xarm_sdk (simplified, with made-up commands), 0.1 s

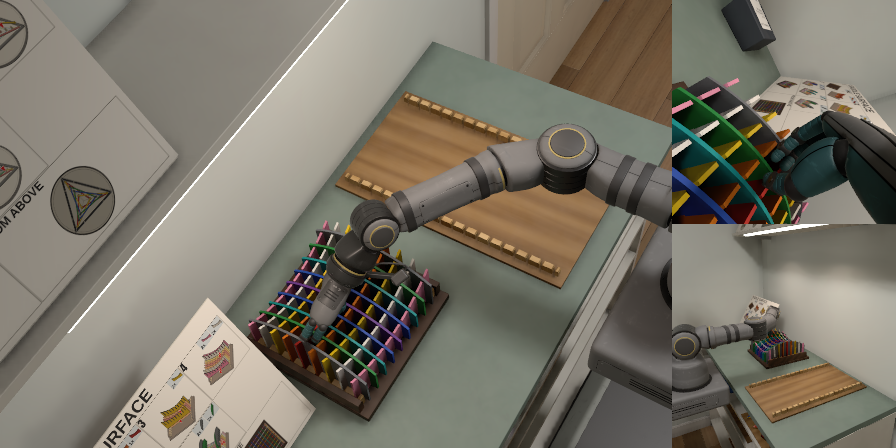R 564 372 119, 31 18 -94, -3 98 17, 13, tips 13 27 104, 18 52 106, 4 52 105. Base. Camera 9 821 1453, 40 -39 -83, -82 -55 -14
arm.set_servo_cartesian([563.6, 372.4, 119.0, 169.4, 18.0, 178.7])
arm.set_gripper_position(133)
arm.move_thumb(12.8, 26.7, 104.4)
arm.move_index(17.7, 52.0, 105.7)
arm.move_middle(3.8, 51.8, 105.0)
base.move(0.0, 0.0, 0.0)

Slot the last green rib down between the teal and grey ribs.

arm.set_servo_cartesian([563.9, 371.9, 138.2, 169.5, 18.0, 178.7])
arm.set_gripper_position(135)
arm.move_thumb(13.0, 26.9, 104.5)
arm.move_index(17.0, 52.3, 105.8)
arm.move_middle(3.8, 52.6, 105.3)
base.move(0.0, -0.2, 0.0)
